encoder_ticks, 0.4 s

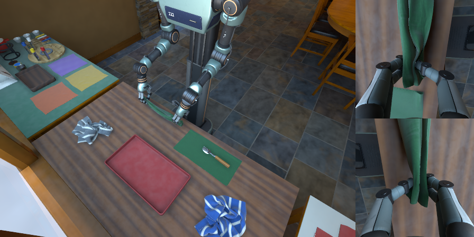R joints -18 -8 97 6 -69 -6, 348 -142 825, 18 22 -96, 98 -1 18, 1, tips 0 -9 144, 12 10 146, -12 10 146. L joints -17 -8 96 7 -69 -7, 350 135 821, 18 -24 -95, -98 1 -19, 0, tips 0 8 143, 12 -8 145, -12 -8 144. Torso joints 901. Base. Camera 897 564 1724, -49 -38 -78, -61 79 0
1843,1956,3152,2118,1263,1985,1,0,-9,144,12,10,146,-12,10,146,1852,1955,3135,2131,1268,1966,0,0,8,143,12,-8,145,-12,-8,144,901,0,0,2048

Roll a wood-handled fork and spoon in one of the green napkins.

1824,1956,3175,2129,1327,1963,0,0,-2,141,12,5,144,-12,4,144,1834,1953,3158,2140,1332,1942,0,0,-7,136,12,4,139,-12,2,140,901,0,0,2048
